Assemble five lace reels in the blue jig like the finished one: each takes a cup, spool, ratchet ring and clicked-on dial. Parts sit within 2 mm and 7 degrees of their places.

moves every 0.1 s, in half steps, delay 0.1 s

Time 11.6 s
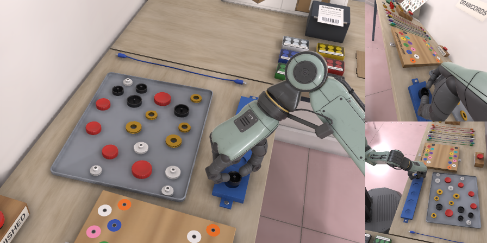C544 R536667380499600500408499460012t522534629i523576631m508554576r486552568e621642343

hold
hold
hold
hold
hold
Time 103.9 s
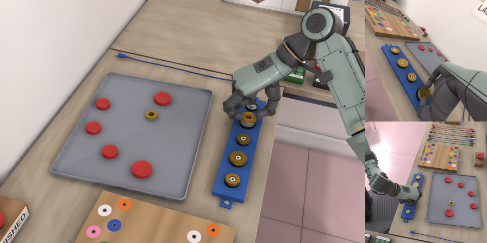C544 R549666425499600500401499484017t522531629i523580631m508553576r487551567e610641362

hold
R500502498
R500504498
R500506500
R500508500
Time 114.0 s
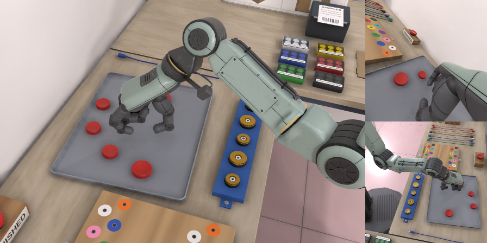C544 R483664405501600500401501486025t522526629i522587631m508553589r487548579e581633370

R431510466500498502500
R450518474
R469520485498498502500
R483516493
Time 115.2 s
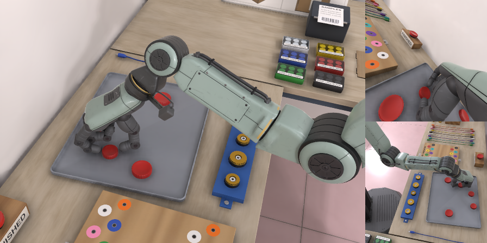C544 R470671399500600500401500485019t522529629i523583631m508553589r487548579e574630369

Rt500502500i500495500
Rt500502500i500495500
Rt500500499i500497499
Rt500501498m500500498r500501498
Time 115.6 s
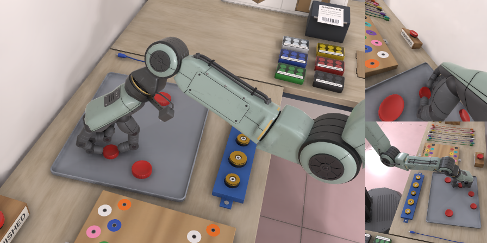C544 R471671399500600500401500485016t522530629i523579631m508553589r487548579e574630369

R500498500t501504498i501495498m500500497r500501497
R500494500
R502482500t500504499m500500498r500500498
R504472500502498502500t500504499i501494498m500500498
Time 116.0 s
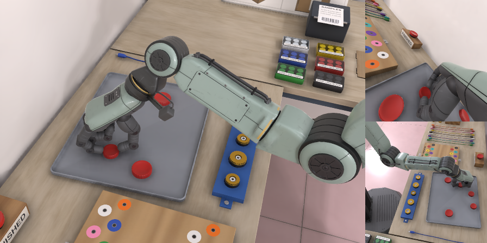C544 R471670399500600500401500485016t523531629i523579631m508553586r487549576e574630369

R514468497500494500500t500505498r500500498
R529470491500492500500i501493498m500500498
R551478486500490500500
R570486478500488498500t500507497i501492496m500500498r500500498
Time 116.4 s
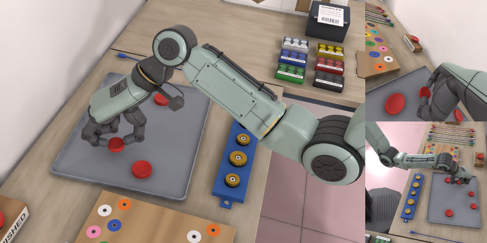C544 R477663397499600501402499479016t523531629i523579631m508553584r487549575e578632368

R584494475500488498500
R590500476498488498500t500508497i502491496m500500498r500501498
R592502474498488498500
R592502474500488498500t500509496i502490496m500500498
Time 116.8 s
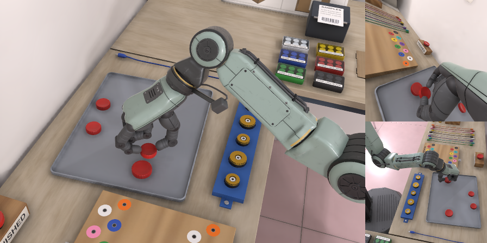C544 R497662392499600500405499470016t522531629i524579631m508553582r487550572e592638362

R592502472500488498500
R592502474498488498500t500510495i501489495r500500499
R592502474498488498500
R590502474500488498500t501511495i502487494m500500499r500500498
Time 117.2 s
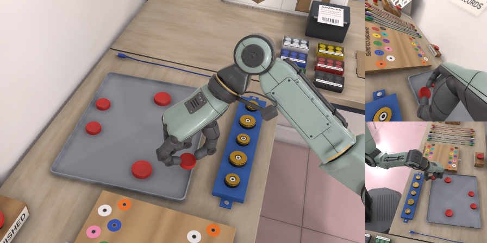C544 R517662385499600500408499462016t522531629i523579631m508553581r487550572e606641354

R584504477500488498500
R575506480500488498500t501513495m500501498r500501498
R555510483500488496500
R535512489498490496500t501514494i502485493m500501498
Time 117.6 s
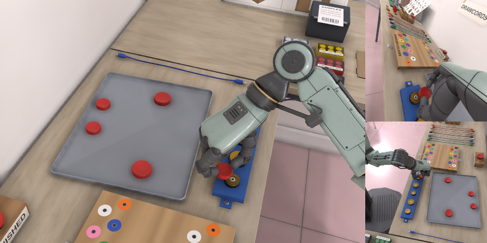C544 R533664381499600501411499454016t522531630i523579631m508554579r487551570e616642347

R516508497
R506506499t502515493i503484493r500500499
hold
Rt501516492i503483492m500500499
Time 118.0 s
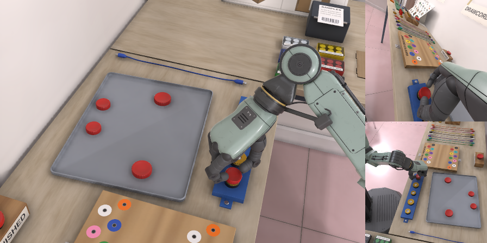C544 R536665380500600500412500452016t522531630i523579631m508554578r487551569e617642346

hold
Rt501516493m500500498r500501499
hold
R500502498
R500506498
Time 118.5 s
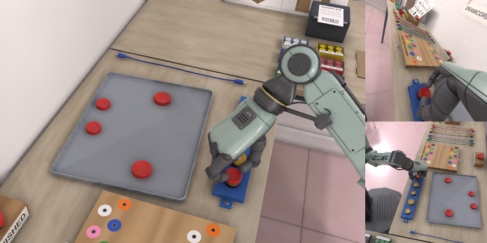C544 R536665380500600500412500452016t522531630i523579631m508554576r487552568e617642346

R500510498
R500514500
R500514500
R498512500
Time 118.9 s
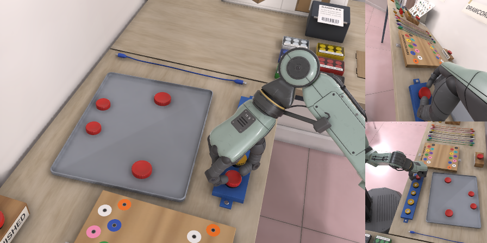C544 R536667380500600500412500452016t522531630i523579631m508554576r487552568e618642345

R500510500
R500510500
hold
hold
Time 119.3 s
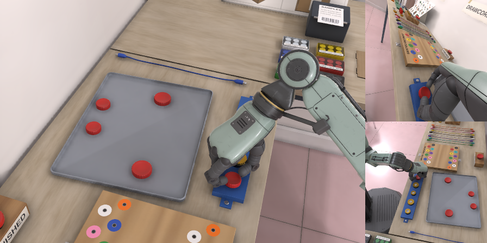C544 R536668380500600500412500452016t522531629i523579631m508554576r487552568e618642345

hold
R500516498
R500522498
R500528498
R500530498
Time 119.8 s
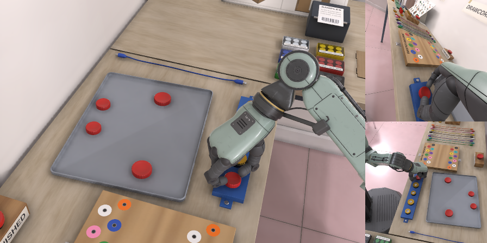C544 R536668380499600500412499452016t522531628i523580630m508554576r487552568e618642345

R500532498
hold
hold
R500532498
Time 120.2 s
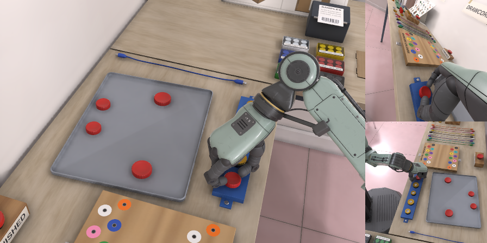C544 R536669380499600500412499452016t522531627i523580629m508554576r487552568e618642345

R500534498
hold
R500536498
hold
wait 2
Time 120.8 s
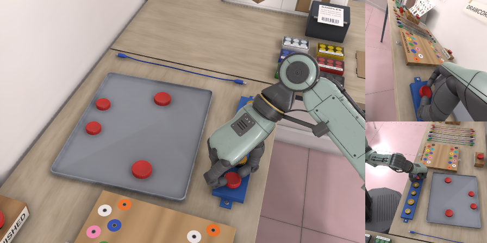C544 R535670380499600500412499452016t522532627i523580629m508554576r487552568e619642344

hold
hold
R502500496t501511497i502487497
R500486496t501504499i501495499
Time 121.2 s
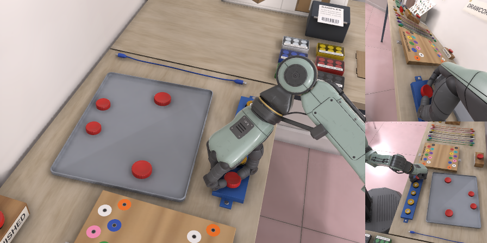C544 R536670380500600500412499452016t522532628i523580630m508554576r487552568e619642344

R500486498t500500499i500499499
R500486498t500499499i500499498
R500484498t500498499i500499498
R496484500t500498499i500499499
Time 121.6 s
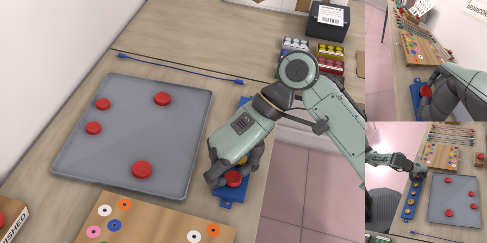C544 R536667380500600500412500452018t522530628i523581629m508554576r487552568e618642345

R482484504t500497500i500502499
R468486507500502500500t499492501i499507500m500499504r500499503
R447490509500504500500t499492502i499509501m500499507r500499506
R427494510500504500500t500495501m500501508r500499506
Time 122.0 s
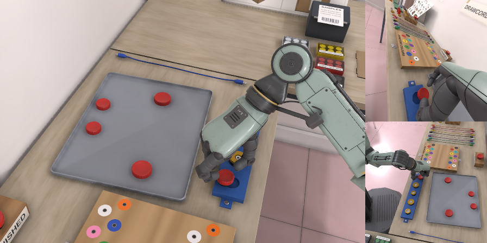C544 R528664381500600500412500453028t521523628i522587629m508553579r487551570e613642350

R413496513500504500500t501500500i499502501m500500507r500499507
R407498516500504502500m500500506r500499505
R403500516500504502500t500501500m500499505r500498505
R405502514500504502500m500499504
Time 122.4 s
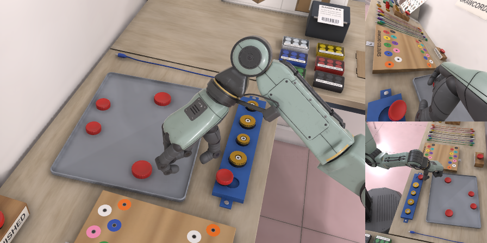C544 R508664384501600500410500456029t522523628i522589630m508553587r487549578e598640359

R413506513500506502500r500499502
R423514513m500500501
R445520509502504502500
R464524505
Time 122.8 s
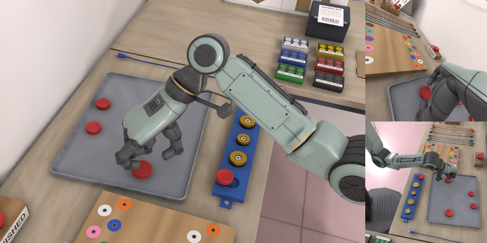C544 R491666387501600500409501458029t522523629i522589630m508552590r487548580e587636364

R484520503
R496512502500502502500
R500506500
R500502500
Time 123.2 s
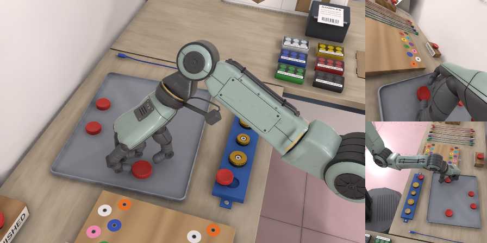C544 R489669387500600500409500459029t522523629i522589630m508552590r487548580e586636364

hold
hold
R502488500t500501500i500498500
R504478500t500500501i500499500
R514474497500498500500t500504499i500496499m500500498r500500499
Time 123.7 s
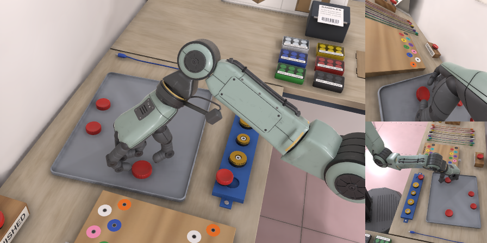C544 R489667387500600500409500459028t522523629i522588630m508552590r487548580e586636364

R528476496t500501500i500499500m501500500r500500501
R550482494500496500500i500498500m500500501r500500501
R569490490t501506499i501494499m500500499r500500498
R581496489500496500500t500501500i500500501m499500500r500500499
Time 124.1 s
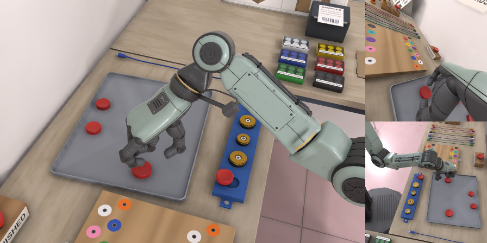C544 R500663386499600501409500457024t522526629i522585630m508553589r487548580e593638361

R585500487500494498500
R587500487i499503501m500500501r500500501
R587502489498496498500i500501500
R581504489498494498500
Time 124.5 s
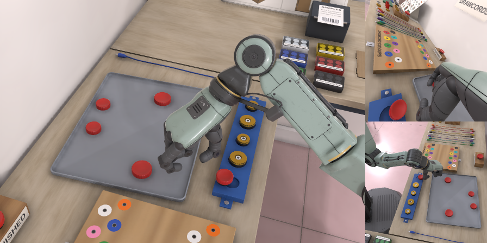C544 R519662383499600500411499455024t522526629i522586631m508553589r487548579e606641354

R573506490
R553510491500496498500
R532512495
R514508499
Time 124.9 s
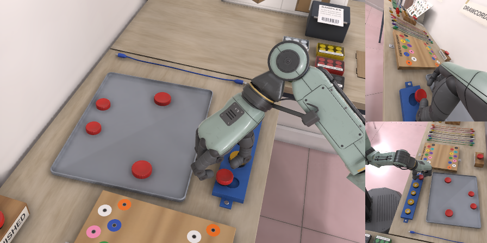C544 R531664381499600500412499452024t522526629i522586631m508553589r487548579e614642348

R506504499
hold
R500502500
hold
hold
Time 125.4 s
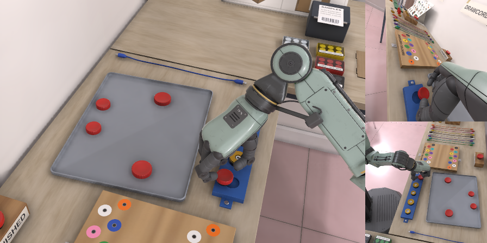C544 R532665381500600500412500452024t522526629i522586631m508553589r487548579e615642348

R500506498t500502500i500498500
R500512498t500505500i500495500
R500510498
R500506498i500495500
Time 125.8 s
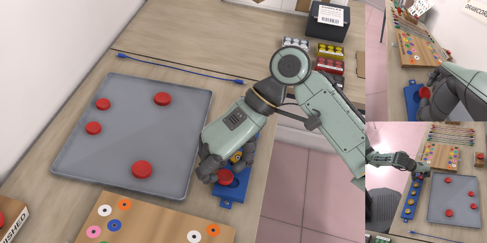C544 R532667381500600500412500452018t522530629i523582631m508553589r487548579e615642347

Ri501495500
Rt500498500i500495500
Rt500499500i500498499
Rt501502499i500498498m500500498r500500498
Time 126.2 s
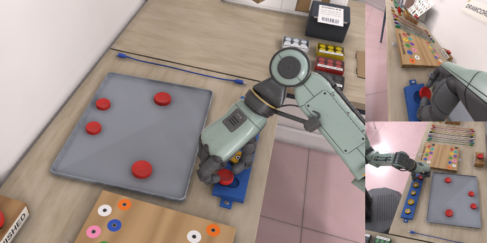C544 R532667381500600500412500452017t522529629i523578631m508553589r487548579e615642347

R500498500t501506499i501497499m500500496r500500497
R500494500t501505499r500500497
R502490500i501495499m500500497r500501497
R506488499t500505498i501494498m500500497r500501497
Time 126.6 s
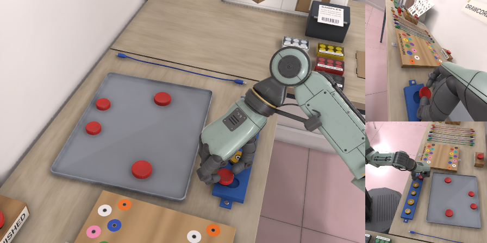C544 R532666381500600500412500452016t523531629i524579631m508553585r487549576e615642347

R514492499t500506498i501493497m500500497r500501497
R520496496
R516498497t500507497i501492497m500500497r500500498
R508500497
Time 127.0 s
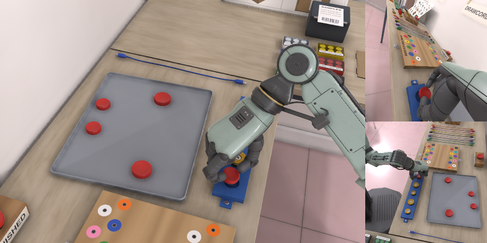C544 R535665380500600500412500452016t522531629i523579631m508553582r487550573e617642346

R504502500t500508496i501491496m500500497r500501498
hold
R500500500t501509496i502489495m500501498r500501498
hold
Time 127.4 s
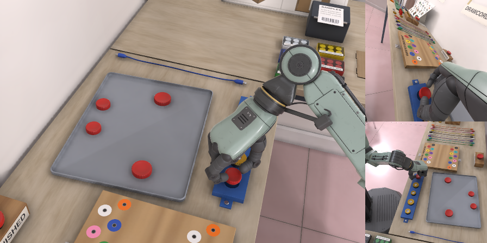C544 R536665380500600500412500452016t522531629i523579631m508553579r487551570e617642346

Rt501510496i502488495m500501498r500501498
R498502500491500493500
R498506502483500487500t501511496m500500498r500501498
R498506504487500491500
R498506502
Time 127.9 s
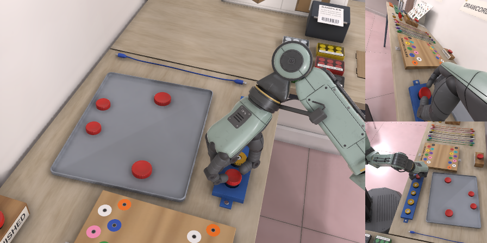C544 R536666380506599492412501452016t522531630i523579631m508554577r487552568e614642349

R500506498
R502508498
R500506500
R498504502
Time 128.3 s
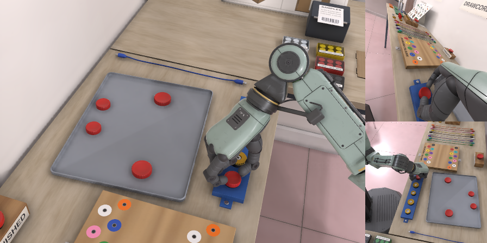C544 R536667380506599492412501452016t523531630i523579631m508554576r487552568e614642349

R500502500
hold
R500500500
hold
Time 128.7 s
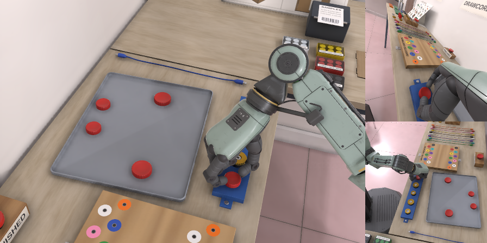C544 R536668380506599492412501452016t523531630i523579631m508554576r487552568e614642349

hold
R500504500t500508496i501491496
R500506500t500503499i500497499
R500502498t500499500i500501500
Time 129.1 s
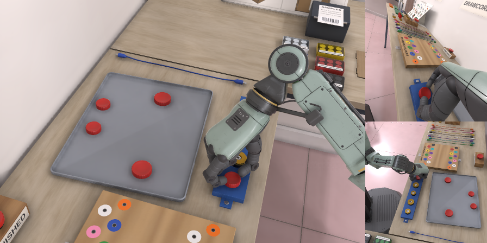C544 R536668380506599492412501452016t523531629i523579631m508554576r487552568e614642349

R500498498502500502500
R500492500504500504500t500498500
R498486500i500502500
R486484501502500502500t500497500i499505500m500499504r500498504
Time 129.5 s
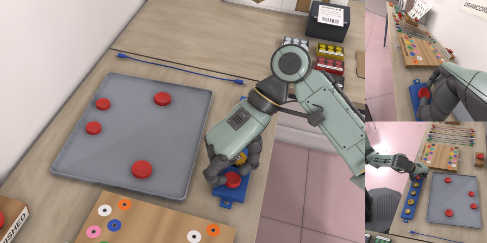C544 R535666380504600494412501452018t523529630i523580631m508554576r487552568e615642348

R468486505504502502500t500494500i499507500m500500507r500497507
R444490507504504502500t499493500i499508499m500500507r500497508
R425492510502504502500t499496499m500500507r500499507
R413496513502504504500m500499506r500500505
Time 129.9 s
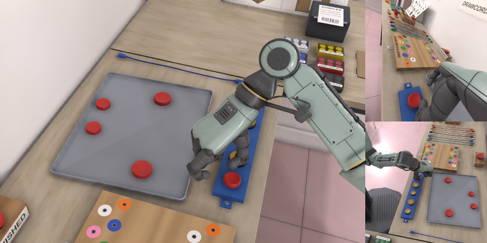C544 R524664382503600496411501454029t522523629i522589630m508553584r487549576e608641354

R407498516504504504500i500501500m500499505r500500503
R405498514504504504500
R405500514504504504500
R413506511502504504500
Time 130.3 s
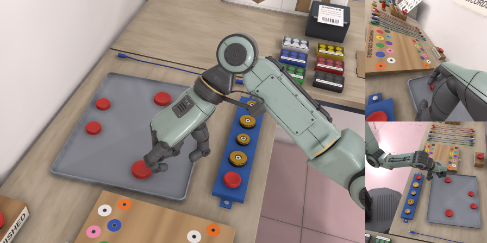C544 R503664385502600499410501456029t522523629i522590630m508552589r487549579e594638361

R425514512502504504500
R445520509502504504500
R464522505502504504500
R482518504
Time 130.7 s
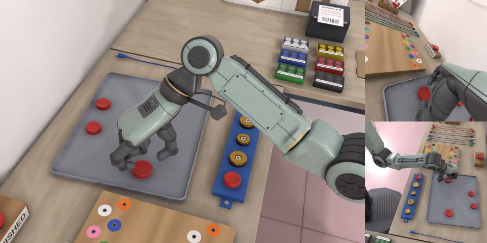C544 R489668387501600500409501459029t522523629i522590630m508552589r487549579e586636364

R494512503
R500506500r500500501
hold
hold
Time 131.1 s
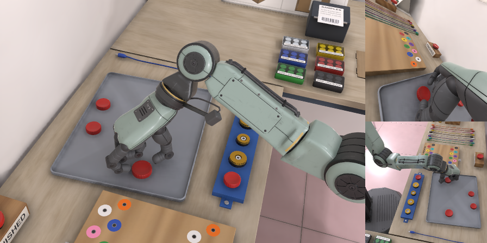C544 R489669387500600500409500459029t522523629i522590630m508552589r487549580e586636364

R500508500t500501500i500498500
R500512500t501504500i501495500
R500510500
R500506500t500505500i500495500
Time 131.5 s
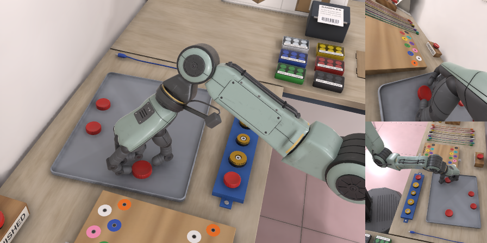C544 R489671387500600500409500459024t522526629i523586630m508552589r487549580e587636363

Rt500504500i500495500
Ri500495500
Rt500502499i500497499m500500499r500500499
Rm500500498r500500497
R500500500t501505499i501496499m500500497
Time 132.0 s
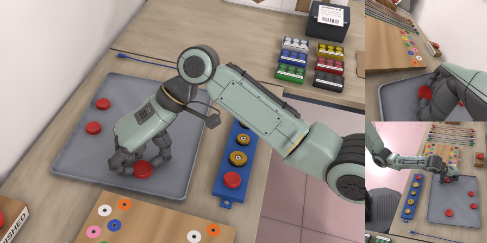C544 R489671387500600500409500459022t522527629i523583631m508552589r487549580e587636363

R500494500i501495499r500500497
R502482500
R504472502t501506498i501494498m500500498r500501498
R516468503
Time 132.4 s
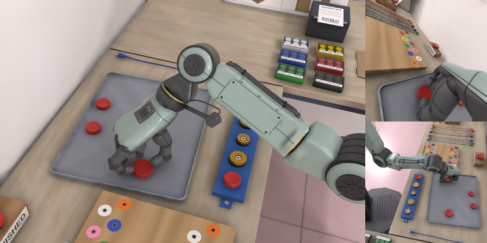C544 R489669387500600500409500459021t522527629i523583631m508552586r487549576e586636364

R535470505t500507497i501492497m500500497r500501498
R559476509
R579486513t500509497i501491497m500500498r500500498
R596494516
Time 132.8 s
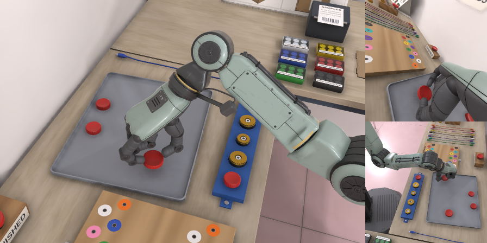C544 R499663389499600501409499459021t523527629i523583631m508552583r487550574e594638362

R604498515t500510497i501490496m500501498r500500498
R606502515
R604502517t501511497i502489496
R596504516
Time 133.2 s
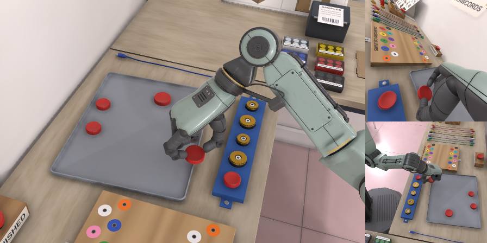C544 R522662392499600500409499459022t522528629i523583631m508553581r487550572e607641355

R585508513t501512496i502487495m500500499r500501499
R563510511t501513495m500500498r500501498
R539510507
R518510502t501515495i502486495m500500498
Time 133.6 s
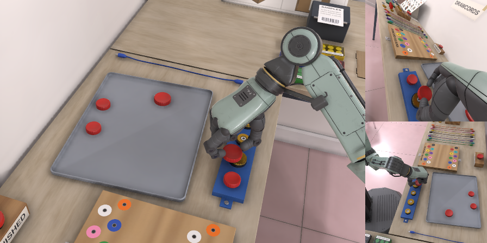C544 R538664395499600500409499459022t522527629i523583631m508553580r487551571e614642350

R506506501i502485494r500500499
R502502502500500498500
Rt501516494i503484493m500500499r500500499
hold
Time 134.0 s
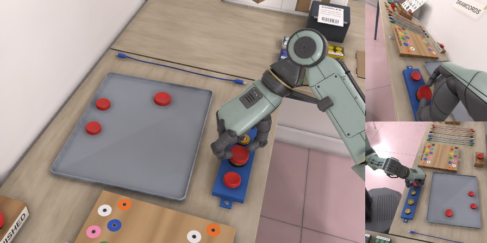C544 R540665395500600500409500459022t522527630i523583631m508553578r487551569e614642350

Rt501518493i503483492m500501498r499501499
hold
R498504498
R500506498
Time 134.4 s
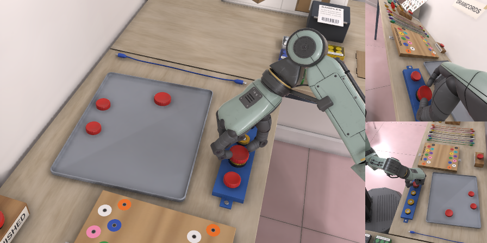C544 R540665395500600500409500459022t522528630i523583631m508554576r486552569e614642350

R500510498
R500514500
R500514500
R500512500
